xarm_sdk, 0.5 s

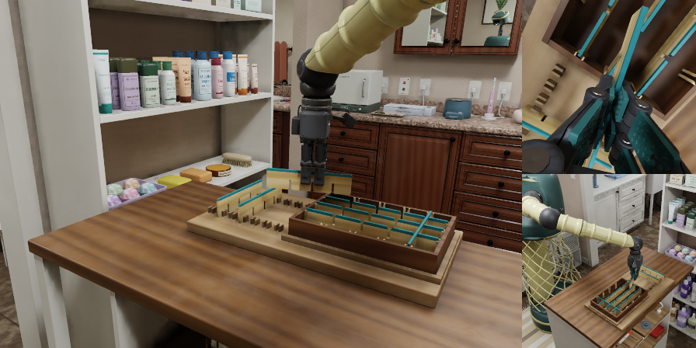R 864 -393 136, 0 0 -100, -99 11 0, 3. Base. Camera -4 -404 396, 95 14 -28, 15 -99 1
arm.set_servo_cartesian([864.0, -393.2, 136.3, -180.0, 0.1, -96.5])
arm.set_gripper_position(25)
base.move(0.0, 0.0, 0.0)

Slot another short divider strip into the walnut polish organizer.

arm.set_servo_cartesian([850.4, -434.4, 132.7, -179.7, -0.3, -44.8])
arm.set_gripper_position(0)
